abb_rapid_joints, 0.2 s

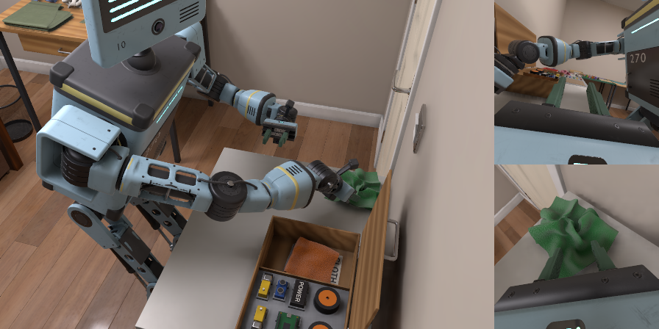R joints 92 -9 -90 41 74 -34 -1, 649 152 39, 41 53 -74, 79 -61 1, 54. L joints 24 41 -15 97 146 -75 -97, 389 198 152, 0 -96 26, -100 0 0, 40. Torso joints 437. Base. Camera 642 -878 1096, -22 69 -69, 96 29 -2
T_ROB_R: MoveAbsJ [91.9,-8.5,-90.1,41.2,73.9,-34.0,-0.9], vmax, fine, tool0;
T_ROB_R: g_MoveTo 54.0;
T_ROB_L: MoveAbsJ [24.4,40.7,-14.5,97.2,146.2,-75.5,-97.0], vmax, fine, tool0;
T_ROB_L: g_MoveTo 40.5;
Set_torso [436.9];
Set_base [0.0,0.0,0.0];

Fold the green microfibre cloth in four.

T_ROB_R: MoveAbsJ [91.0,-9.7,-89.7,38.5,74.7,-33.3,-3.2], vmax, fine, tool0;
Set_base [0.0,0.1,0.0];
